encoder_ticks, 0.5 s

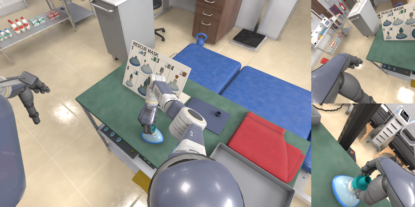R joints 14 59 -60 24 74 -102 -140, 505 -180 102, 0 0 -100, -84 54 0, 31, tips 16 24 124, 25 69 125, 6 70 124, -10 40 62, -21 39 56. L joints 37 83 -51 119 62 -116 61, 432 144 470, 0 0 -100, -100 0 0, 96, tips 15 12 123, 21 -106 124, 4 -106 125, -13 -107 122, -28 -104 102. Torso joints 751. Base. Camera 42 -163 888, 61 -6 -79, -16 -99 -5
2203,2717,1368,2325,2895,893,450,31,16,24,124,25,69,125,6,70,124,-10,40,62,-21,39,56,2470,2988,1467,3399,2753,732,2742,96,15,12,123,21,-106,124,4,-106,125,-13,-107,122,-28,-104,102,751,0,0,2048

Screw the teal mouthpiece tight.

2372,2602,1414,2547,2897,1023,815,16,17,52,115,22,54,122,6,55,119,-9,41,57,-21,41,52,2470,2989,1467,3397,2753,733,2741,96,15,12,123,21,-106,124,4,-106,125,-13,-107,122,-28,-104,102,750,0,0,2048
